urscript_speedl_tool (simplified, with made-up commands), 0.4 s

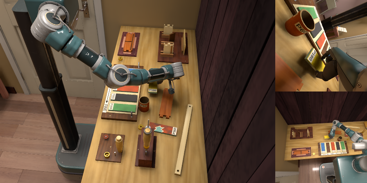R 89 1042 1025, 2 87 49, -100 -1 5, 26, tips 15 18 124, 15 75 125, 6 44 64, -10 41 57, -21 41 52. Base. Camera 1094, 0 74 68, 100 0 0

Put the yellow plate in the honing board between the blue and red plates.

speedl(in_tool([-0.002, -0.002, -0.003, 0.00, 0.00, 0.00]), a=5)
rq_move(225)
set_thumb([-0.002, -0.003, 0.002])
set_index([0.000, 0.000, 0.000])
set_middle([0.000, 0.000, 0.000])
set_ring([0.000, 0.000, 0.000])
set_little([0.000, 0.000, 0.000])
set_base([0.000, 0.000, 0.000])
